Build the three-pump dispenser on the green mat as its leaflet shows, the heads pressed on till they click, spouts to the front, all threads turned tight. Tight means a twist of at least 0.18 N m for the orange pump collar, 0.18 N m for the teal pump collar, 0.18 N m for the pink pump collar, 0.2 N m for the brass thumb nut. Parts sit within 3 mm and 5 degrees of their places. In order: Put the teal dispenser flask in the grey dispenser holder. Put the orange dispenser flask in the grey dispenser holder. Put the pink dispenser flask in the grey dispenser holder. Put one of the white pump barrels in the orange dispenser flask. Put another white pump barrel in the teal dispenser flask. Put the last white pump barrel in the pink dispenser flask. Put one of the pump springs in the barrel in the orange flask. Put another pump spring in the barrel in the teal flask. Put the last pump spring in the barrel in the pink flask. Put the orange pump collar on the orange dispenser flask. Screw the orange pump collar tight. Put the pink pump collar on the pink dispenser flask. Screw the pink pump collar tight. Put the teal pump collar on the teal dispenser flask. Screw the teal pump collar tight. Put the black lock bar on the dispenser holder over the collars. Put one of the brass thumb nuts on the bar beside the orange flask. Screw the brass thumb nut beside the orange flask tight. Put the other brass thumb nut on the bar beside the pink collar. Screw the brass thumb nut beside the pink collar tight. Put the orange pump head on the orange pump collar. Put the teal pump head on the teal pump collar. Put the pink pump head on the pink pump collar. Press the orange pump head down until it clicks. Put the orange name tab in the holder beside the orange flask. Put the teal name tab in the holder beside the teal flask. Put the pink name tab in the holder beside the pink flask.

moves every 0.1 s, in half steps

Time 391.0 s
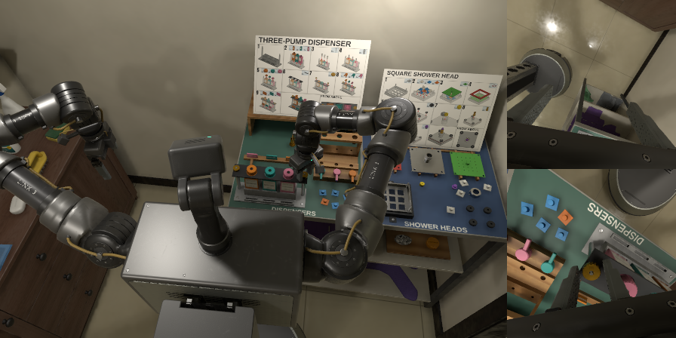C554 R528772435500600500420500441034e579680410 L374728423500600500495500600110e330654382

hold
hold
R501478498500494500500e492470497
R506458499500484500500e496444489
R521448506500460500500e507442480
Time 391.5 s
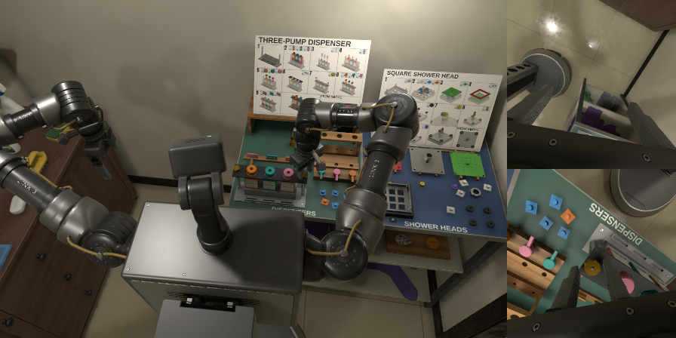C554 R529768435500600500423500436034e578674409 L374728424500600500495500600110e330654382

R537452510500438500512
R557464518500424500500
R575480524500418500500
R582496527500414500500
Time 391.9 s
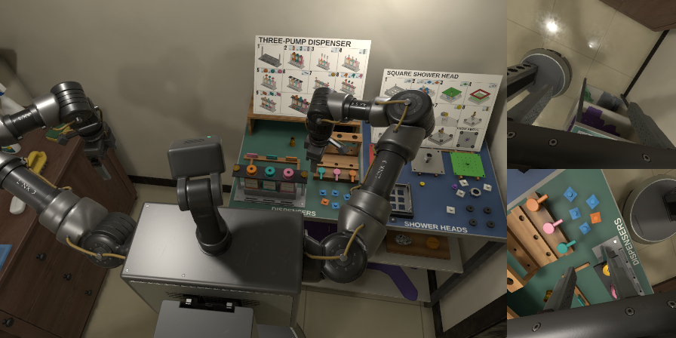C554 R538760438500600500458500409046e585667403 L374728423500600500495500600110e330654382

R580510527500416500500e530494477
R576518525501414498500e523498482
R575524524501414498500e524516488
R573534522501414498500e527530490
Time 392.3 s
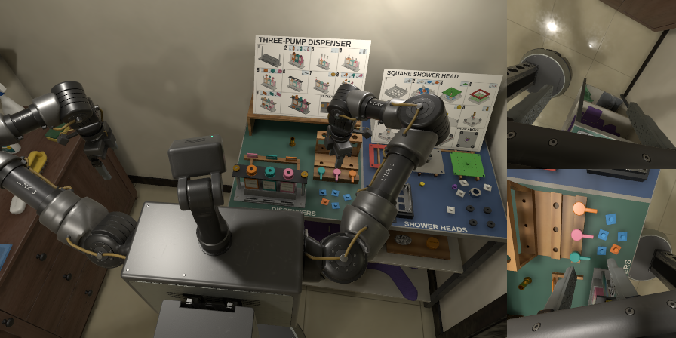C554 R557763444500600500528500404046e591668399 L374728423500600500495500600110e330654382

R570542523500414500500e524540495
R564550521500416500500e518542499
R557558518501416498500e517552500
R545564514501416498500e513554502
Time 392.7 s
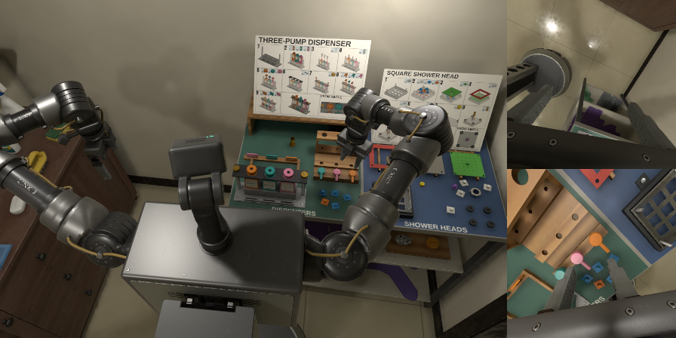C554 R571774448500600500579500439046e595678399 L374728424500600500495500600110e330654382

R533566510500422500500e506550505
R518554506502440501500e501538506
R508538503503458500500
R502518501501478498500
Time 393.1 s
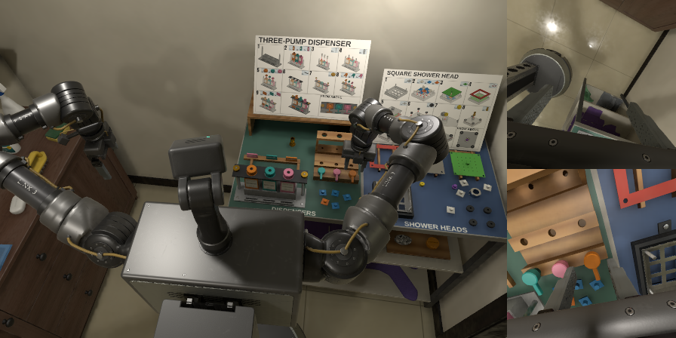C554 R576786450500600500598500481046e596686400 L374728424500600500495500600110e330654382

hold
hold
hold
R500516500
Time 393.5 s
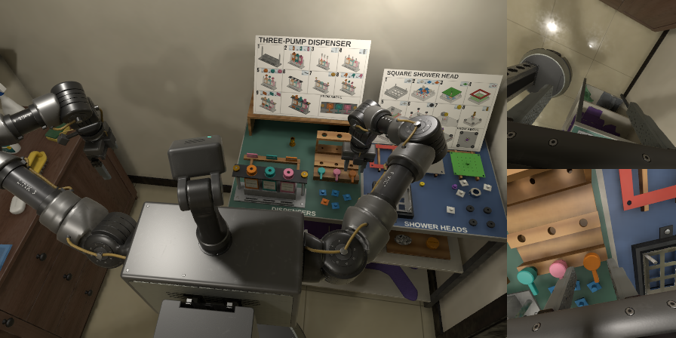C554 R576786450500600500599500483046e595686400 L374728423500600500495500600110e330654382

R500530500
R500534497
R501528498
R500516500
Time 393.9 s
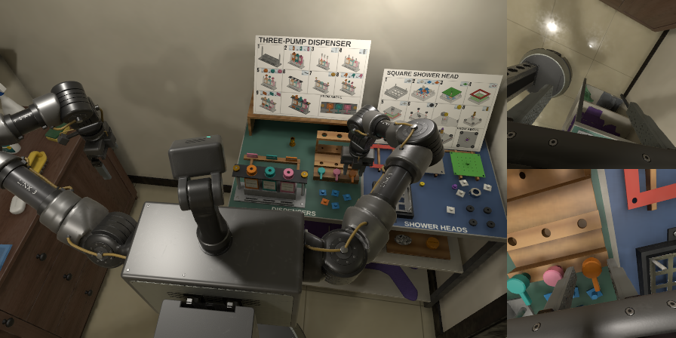C554 R576793450500600500599500483046e595691401 L374728424500600500495500600110e330654382

hold
hold
R500500500500500500475
hold
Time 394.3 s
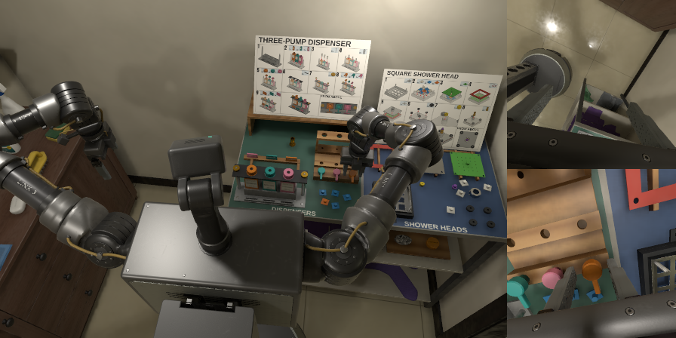C554 R576793450500600500599500483046e595691401 L374728423500600500495500600110e330654382

hold
hold
hold
hold
R501500498502500501494
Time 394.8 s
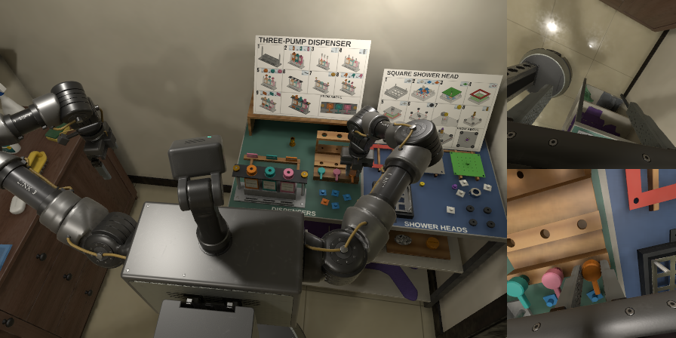C554 R576793450500600500599500483027e595691401 L374728423500600500495500600110e330654382

hold
R501500498500500500500
R500500500
hold
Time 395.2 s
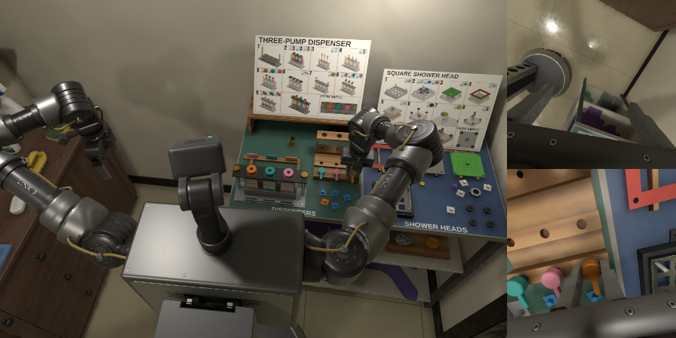C554 R576793450500600500599500483027e595691401 L374728423500600500495500600110e330654382

R500496500
R500478500
R500456500
R498432499
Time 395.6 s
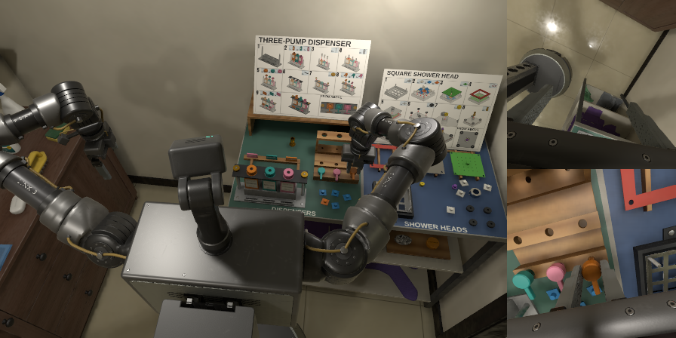C554 R576787450500600500599500483027e596688400 L374728424500600500495500600110e330654382

R494410498
R481402498
R467404498
R446414495e479442502
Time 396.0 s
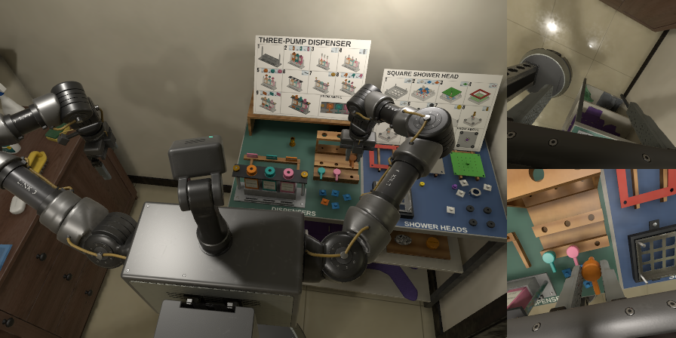C554 R571767449500600501599500483027e596677397 L374728423500600500495500600110e330654382

R432422494
R420436493
R410444493
R408452493e448454519
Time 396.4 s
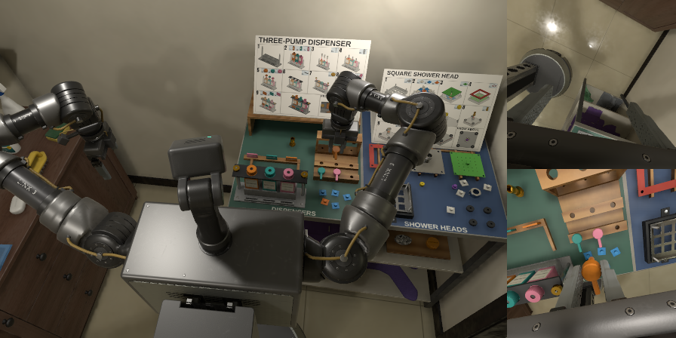C554 R553753448500600501599500483027e589667400 L374728423500600500495500600110e330654382

R405458494e440450520
R402464491500498500500e439464522
R400470490e440476523
R399476491e436482525
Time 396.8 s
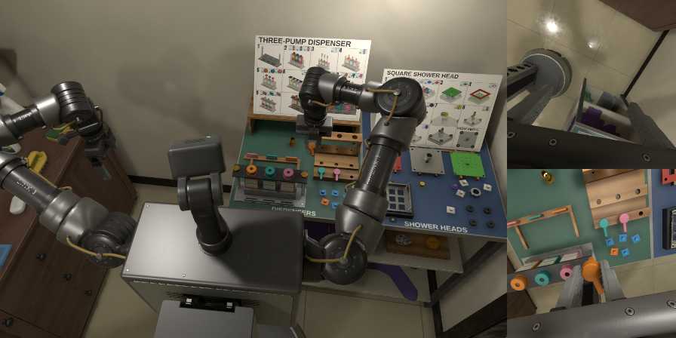C554 R532746446501600501599499484027e576659405 L374728423500600500495500600110e330654382

R399480491499500502500e432484524
R396486492
R396492492e420486520
R394498491e414482515
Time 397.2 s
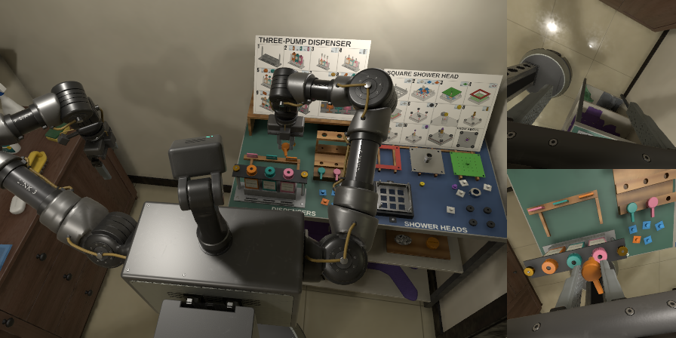C554 R509743444500600500599500484027e560655410 L374728424500600500495500600110e330654382

R396504492e415492516
R400514490
R406528492
R424542495
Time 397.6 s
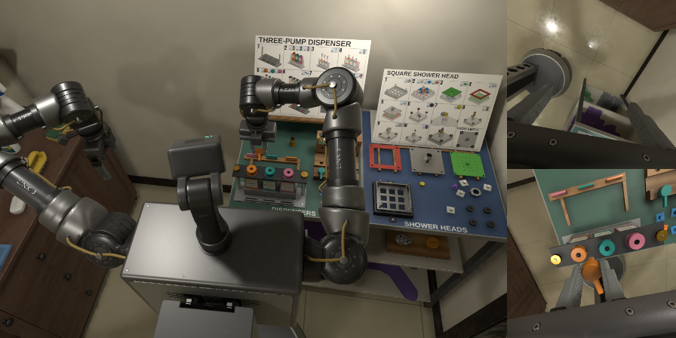C554 R488747443500600500599500484027e541657414 L374728423500600500495500600110e330654382

R444550495
R470544497
R490532497
R498516499
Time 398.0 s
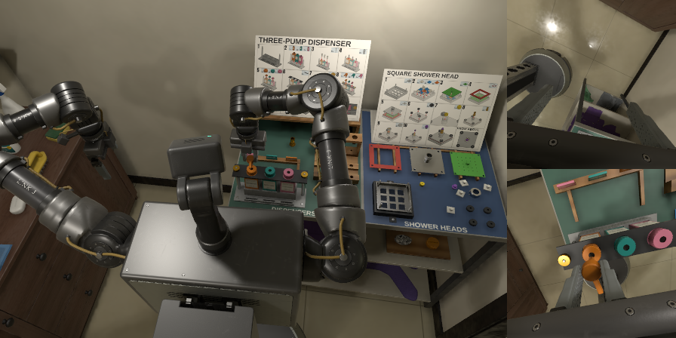C554 R482756442500600500599500484027e534663417 L374728424500600500495500600110e330654382

hold
hold
hold
R500510500
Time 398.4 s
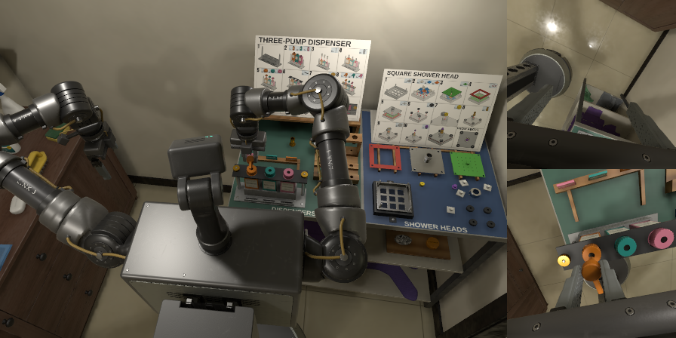C554 R482756442500600500599500484027e534664417 L374728423500600500495500600110e330654382

R502520501
R502522501
R502516501
R500510500
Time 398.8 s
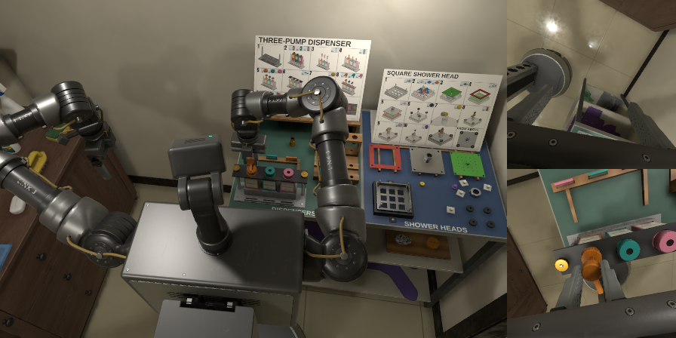C554 R482760442500600500599500484027e534667418 L374728424500600500495500600110e330654382

hold
hold
hold
R502508501
R502516501
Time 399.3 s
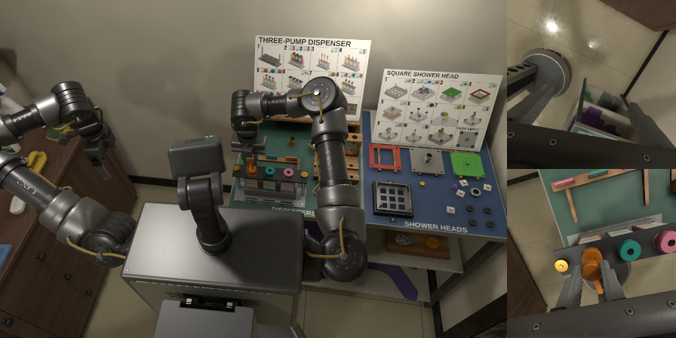C554 R482761443500600500599500484027e534667418 L374728423500600500495500600110e330654382

R500522500
R501528498
R500528500
R500530500
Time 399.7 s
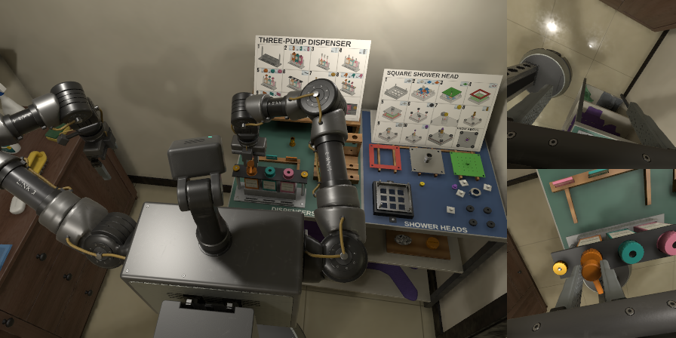C554 R482763443500600501599500484027e533669419 L374728423500600500495500600110e330654382

R500530500
hold
hold
hold
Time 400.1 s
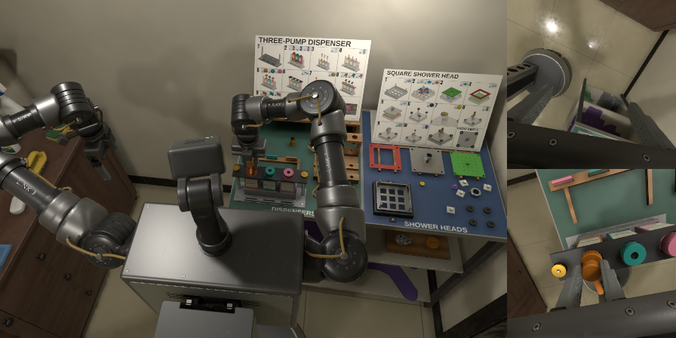C554 R482765443500600500599500484027e533670419 L374728423500600500495500600110e330654382

R503506500
R503496500
R502494501
hold
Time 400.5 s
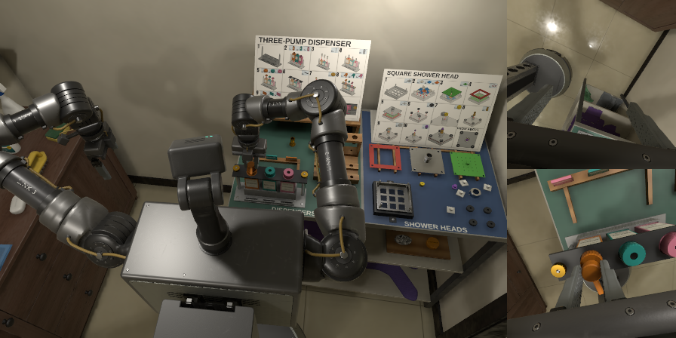C554 R482765443500600500599500484026e534670419 L374728424500600500495500600110e330654382

hold
hold
R501498498500500500500
hold
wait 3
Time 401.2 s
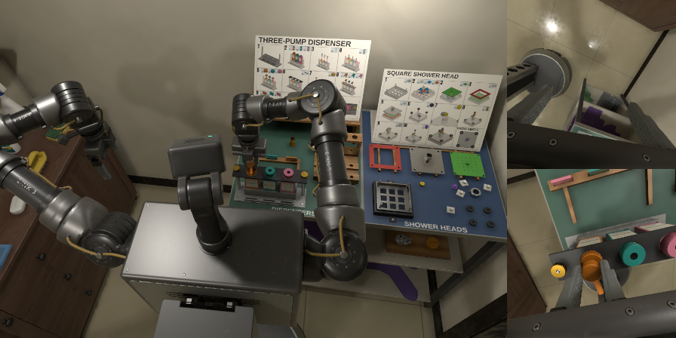C554 R482765443500600500599500484026e534670419 L374728424500600500495500600110e330654382

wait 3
R500500500500500500514
hold
hold
R501500498
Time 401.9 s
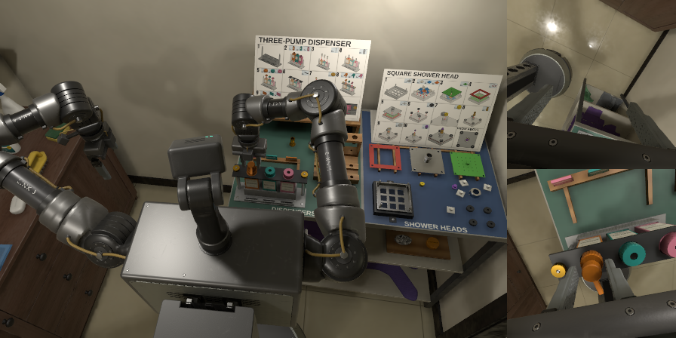C554 R482765442500600500599500484040e533670419 L374728424500600500495500600110e330654382

hold
hold
R500496500
R500478500
R500460500
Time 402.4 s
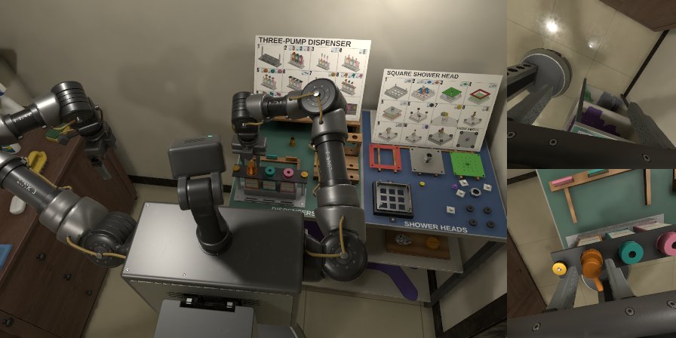C554 R482763443500600500599500484040e534669419 L374728424500600500495500600110e330654382

R506460499
R516472502500500500506
R540484507
R563494512
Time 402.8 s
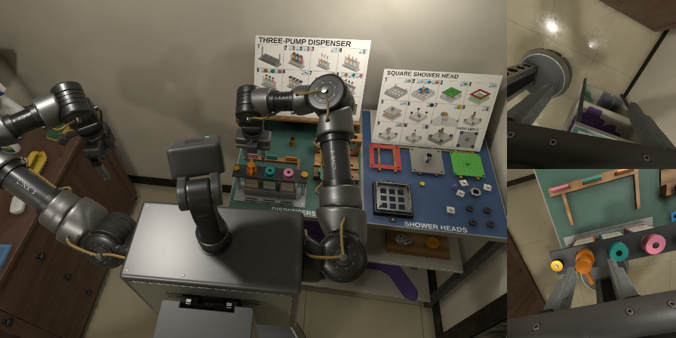C554 R488756444500600500599500484046e538665417 L374728423500600500495500600110e330654382

R585500516
R598504519
R604506518
R602510517e572498484
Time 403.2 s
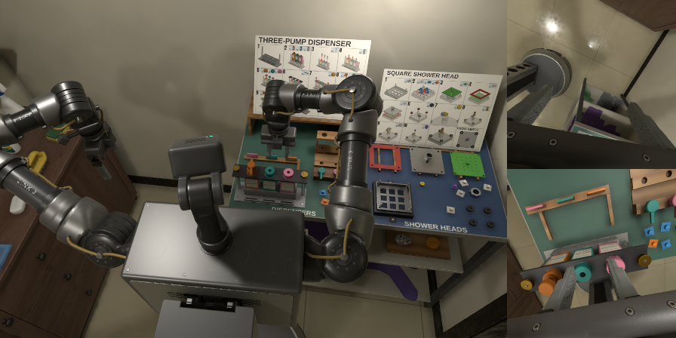C554 R509757447499600500599500484046e554665415 L374728424500600500495500600110e330654382

R601516519
R600522517
R597532518
R594540518
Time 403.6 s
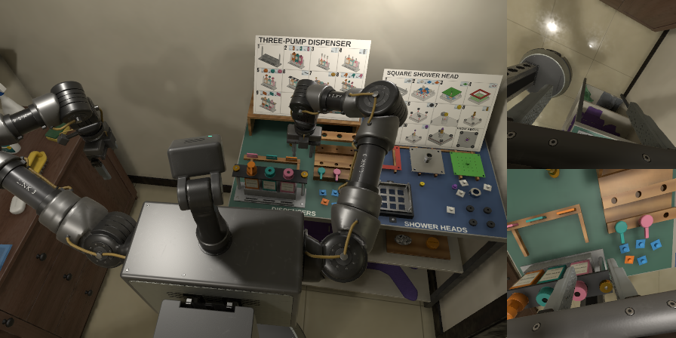C554 R530763451500600500599500484046e568667412 L374728423500600500495500600110e330654382

R588552516501500498500
R578564513
R559574512
R542578507e523564502
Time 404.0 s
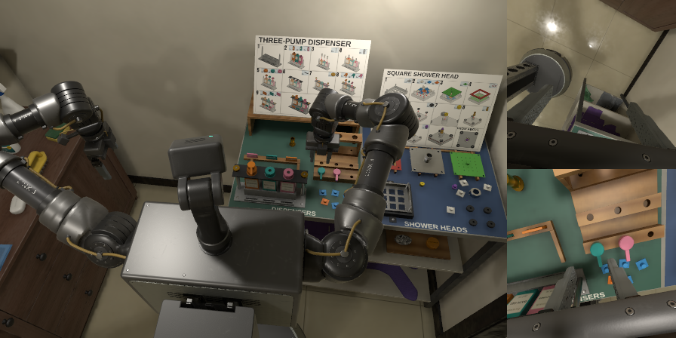C554 R545778454500600500599500484046e577676410 L374728423500600500495500600110e330654382

R522564504
R509544502
R502522501
hold
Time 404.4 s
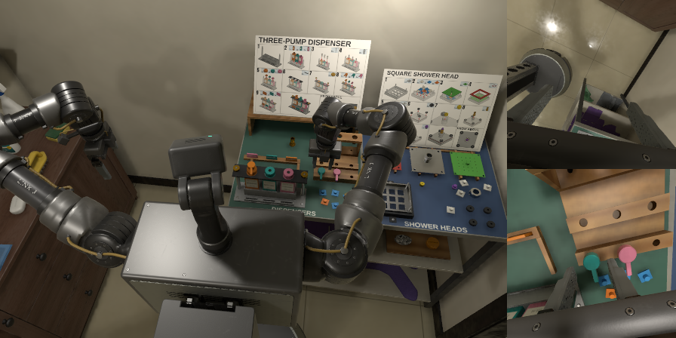C554 R547786454500600500599500484046e578685411 L374728424500600500495500600110e330654382

hold
hold
R500514500
R500530500
R500536500
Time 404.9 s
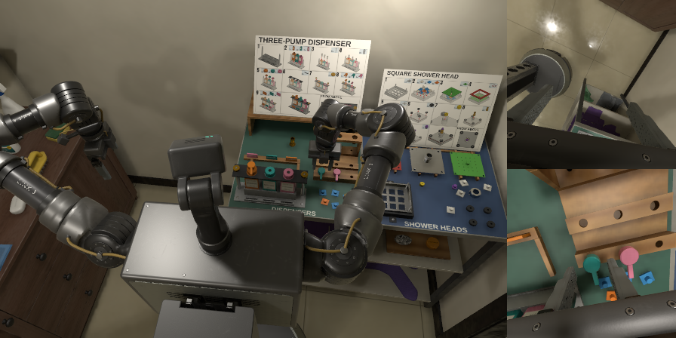C554 R547789454500600500599500484046e578687412 L374728423500600500495500600110e330654382

R498530499
R501516498
hold
hold
